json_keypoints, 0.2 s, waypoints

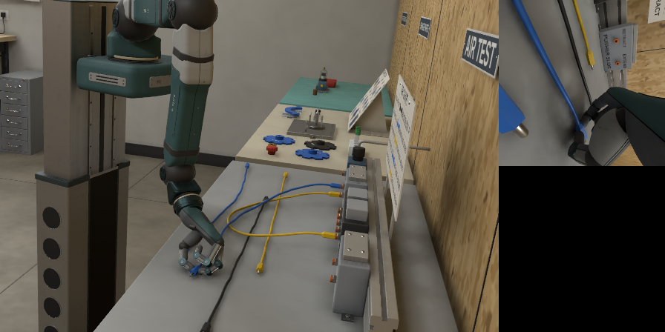R 433 -281 1, 4 -61 -79, 100 8 -1, 0, tips 17 33 107, 19 56 108, 6 40 64. Base. Camera 979 -1271 582, -39 88 -28, 90 43 9
{"arm": {"points": [428.6, -208.2, 96.8, 423.2, -281.6, 1.6, 443.5, -280.1, 1.4], "thumb": [17.5, 32.9, 107.1], "index": [18.7, 56.3, 108.4], "middle": [5.5, 40.3, 63.8]}, "base": [0.0, 0.0, 0.000]}

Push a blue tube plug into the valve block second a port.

{"arm": {"points": [429.4, -209.0, 94.4, 423.5, -282.5, -0.8, 443.5, -281.1, -1.0], "thumb": [20.4, 53.7, 93.4], "index": [23.6, 33.8, 91.5], "middle": [5.5, 40.2, 63.8]}}
